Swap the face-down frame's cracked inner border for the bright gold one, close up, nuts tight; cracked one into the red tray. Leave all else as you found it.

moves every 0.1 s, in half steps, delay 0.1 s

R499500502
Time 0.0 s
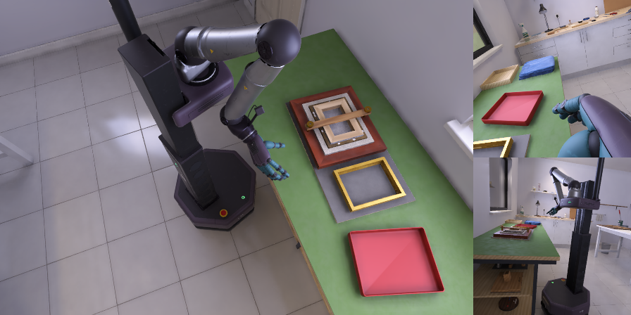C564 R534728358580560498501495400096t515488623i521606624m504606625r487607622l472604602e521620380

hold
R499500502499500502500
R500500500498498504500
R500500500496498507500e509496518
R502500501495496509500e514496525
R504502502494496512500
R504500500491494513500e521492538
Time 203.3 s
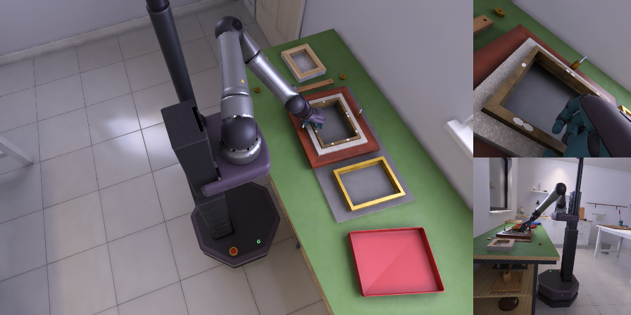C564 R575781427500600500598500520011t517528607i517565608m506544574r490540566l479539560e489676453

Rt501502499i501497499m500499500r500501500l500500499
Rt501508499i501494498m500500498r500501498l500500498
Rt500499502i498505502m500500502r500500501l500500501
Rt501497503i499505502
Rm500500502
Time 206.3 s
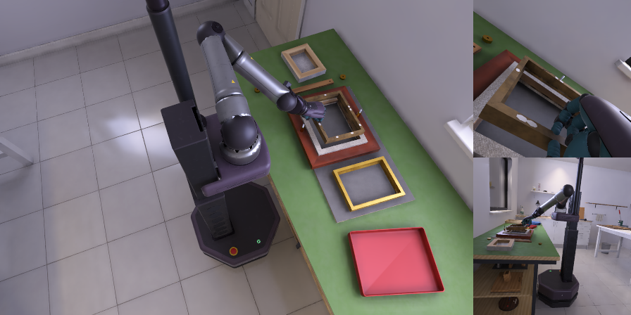C564 R575768427517599504597483520000t516539603i518561609m506546563r490543556l478542551e474676450

R499498497t506525481
R499496497
R499484497
R500472496
R505462485501504498500
R513460471501510498500
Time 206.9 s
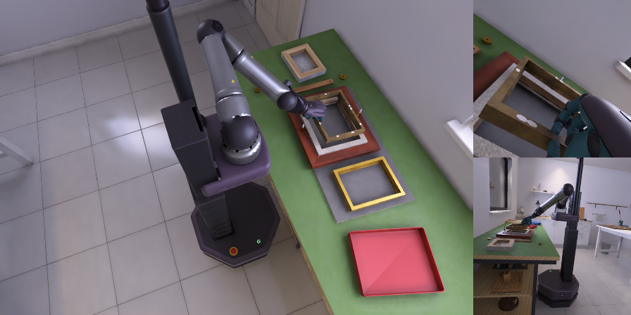C564 R575765427517599504597483520000t516539603i518561609m506546563r490543556l478542551e474671449

R524466449501520498500e525464495
R531474430501528498500e540476500
R539482414501536498500e553486507
R544488404499540497500e565492508
R547490398499542497500e572496508
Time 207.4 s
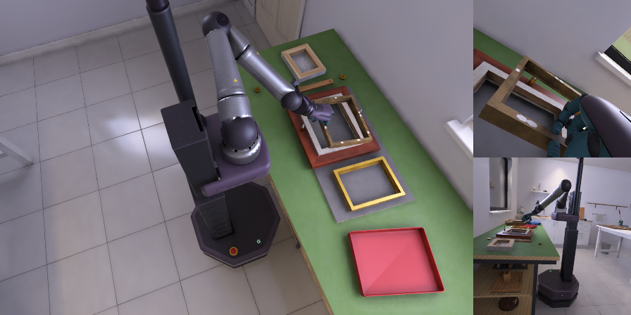C564 R581759415518598502598482502000t516539603i518561609m506546563r490543556l478542551e484666449

R548492397500542496500
R547492398500542496500
R547494398500542496500t506525483i509467469
R547496398499542497500e594492492
R547496398499542497500e594494487
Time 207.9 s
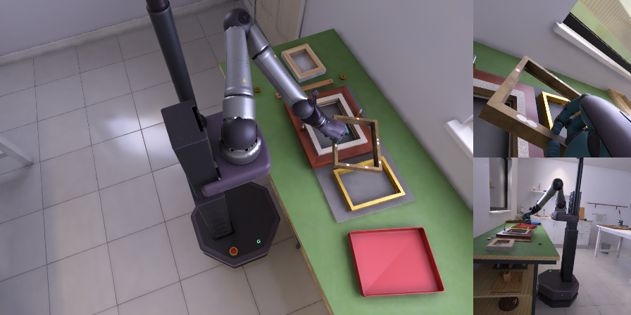C564 R592758393519598496594480472000t516539604i518561609m506546563r490543556l478542551e503664449

R547496398499542497500e595494481
R547496398499542497500e596492475
R547498398497542496500
R547498398497542496500
R547498398497542496500
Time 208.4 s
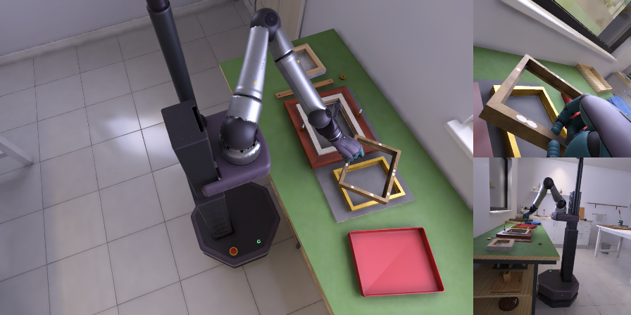C564 R602758371518598489580479444000t516539604i518561609m506546563r490543556l478542551e525662443

R547498398499542497500
R547498398499542497500
R547500398498542499500
R548500397496542498500
R548500397496542498500
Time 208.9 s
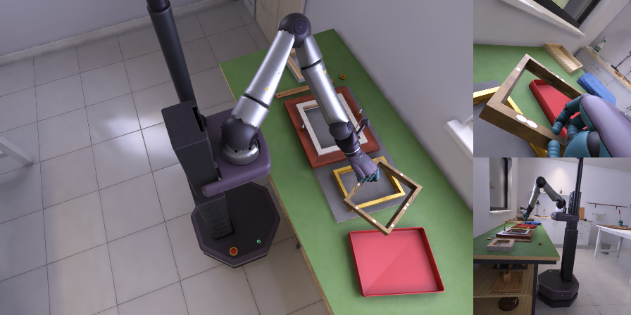C564 R613758349515597483559478422000t516539604i518561609m506546563r490543556l478542551e546657428

R547502398496542498500
R547502398496540498500e579500410
R549504399496540498500e574506407
R549504399497542496500e572516406
R549508399498542499500e568528409
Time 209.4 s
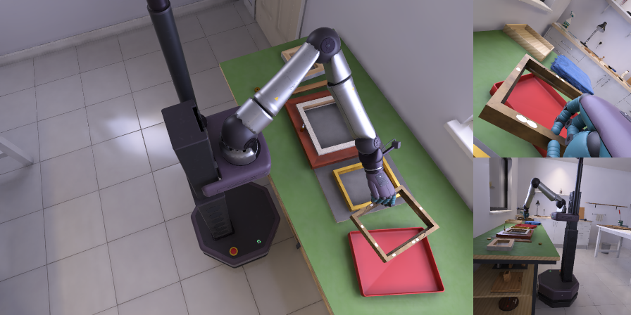C564 R623759327510597477532475409000t516539604i518561609m506546563r490543556l478542551e562658409

R546510400498542499500e566538410
R544518404498538499500i509467468
R539524414498534499500
R529538438498524499500
R516548463498516499500
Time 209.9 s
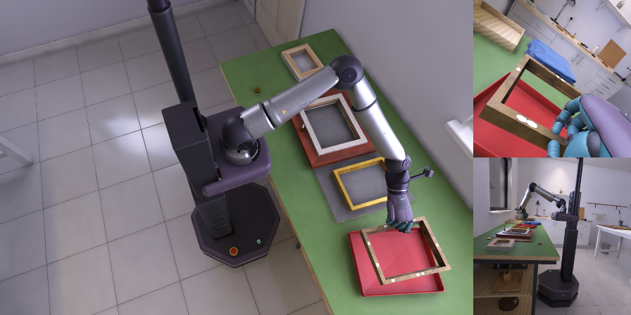C564 R633763306503597474504474403000t516539604i518561609m506546563r490543556l478542551e575667391

R505550485
R500542496
R498526499
hold
hold
